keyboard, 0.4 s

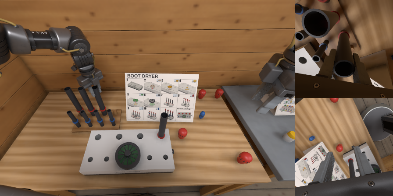R 317 271 238, 0 100 1, -28 1 -96, 40. L -278 483 501, 0 100 0, 60 0 80, 31. Base. Camera 696, 0 73 69, 100 0 0

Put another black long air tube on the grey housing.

L> d21 r44 s7 x31
